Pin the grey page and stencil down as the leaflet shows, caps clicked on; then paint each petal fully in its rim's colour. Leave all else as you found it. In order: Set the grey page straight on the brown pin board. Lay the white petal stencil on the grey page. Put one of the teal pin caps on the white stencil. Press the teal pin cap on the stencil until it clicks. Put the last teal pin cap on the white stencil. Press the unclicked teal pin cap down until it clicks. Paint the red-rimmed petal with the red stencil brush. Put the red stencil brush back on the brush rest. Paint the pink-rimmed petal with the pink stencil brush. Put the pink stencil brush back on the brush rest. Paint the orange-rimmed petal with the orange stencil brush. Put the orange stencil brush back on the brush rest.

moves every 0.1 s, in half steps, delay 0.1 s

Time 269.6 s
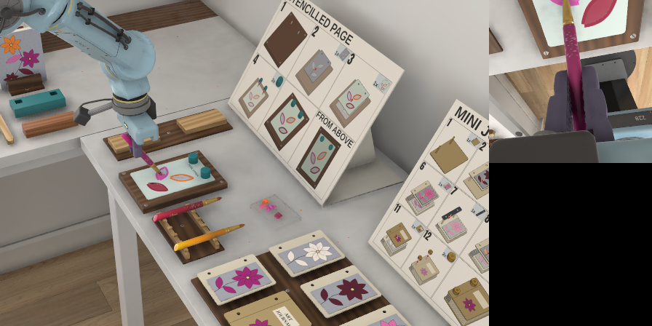C535 R451709557501600500548500412010e411608506

R502504521
R502504514
R498504504
R493504495
R490504482
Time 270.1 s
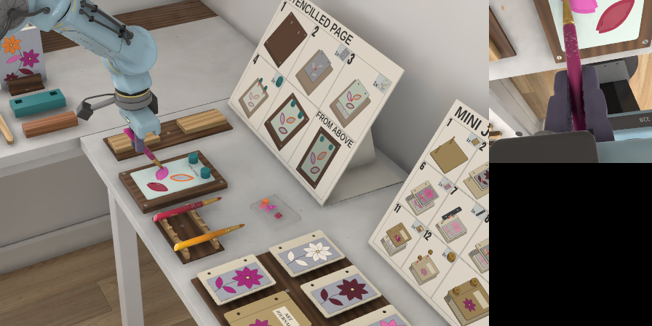C535 R452709561501600500548500413010e412609509

R491502474
R494502471
R498502473
R502502477
R506502485
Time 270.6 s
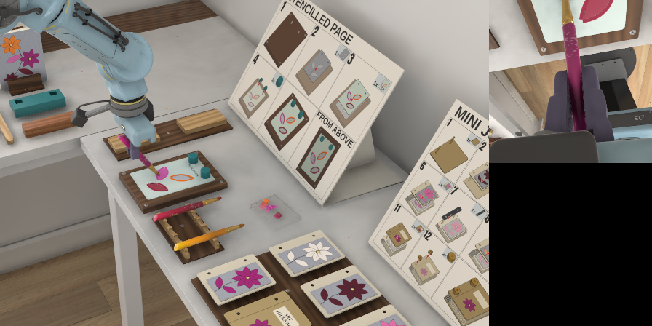C535 R450709554500600500548500413010e410607505

R505502496
R505502506
R509502516
R508502525
R505504530
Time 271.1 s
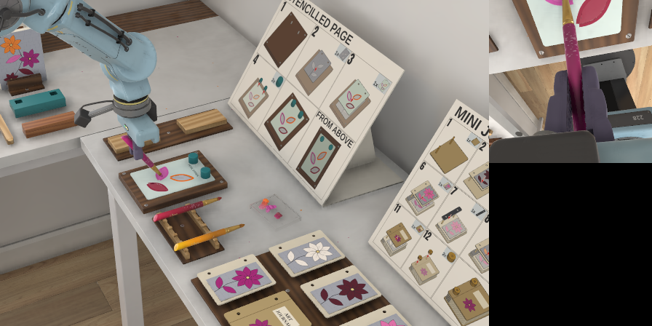C535 R452709555500600500548500412010e411607505

R500502528
R498502523
R497502515
R495502504
R495502494
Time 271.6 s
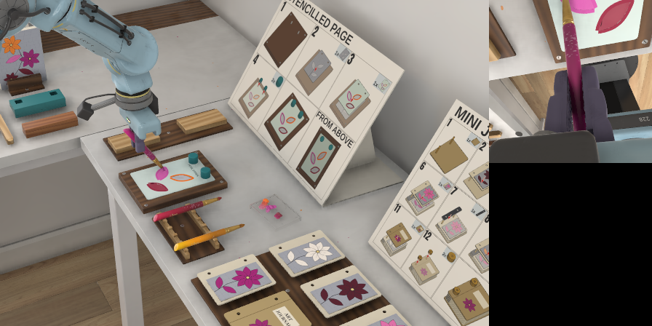C535 R452709561500600500548500412010e412609509

R493502482
R493502477
R495502473
R498502473
R501502476
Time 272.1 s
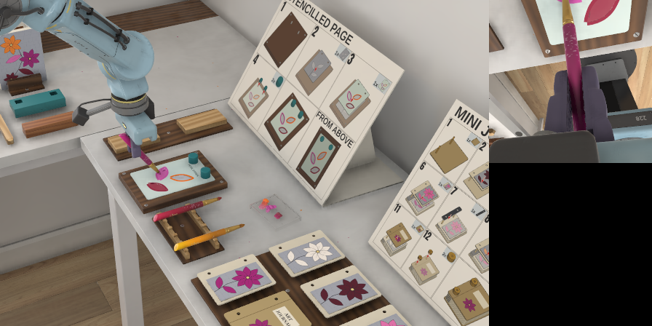C535 R451709556500600500549500413010e410607506

R503502485
R503502497
R504502507
R507502518
R505502525
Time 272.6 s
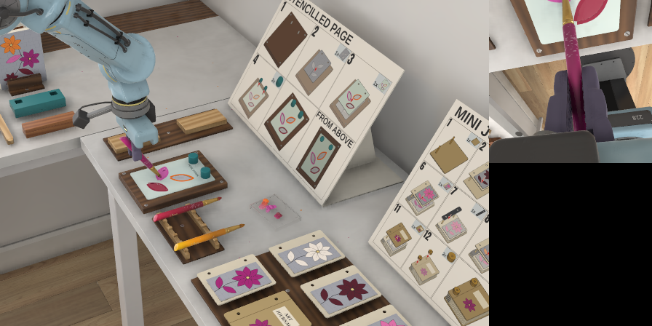C535 R451709554500600500548500412010e410607505

R503502529
R502502530
R501502523
R499502517
R498500507
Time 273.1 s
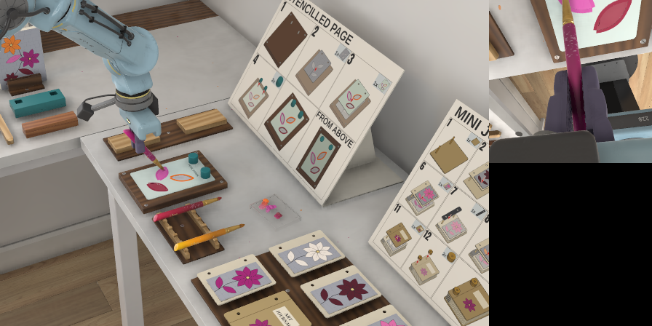C535 R452709560500600500548500412010e412609509

R500494500
R504476499
R510462502
R508470504
R504488502
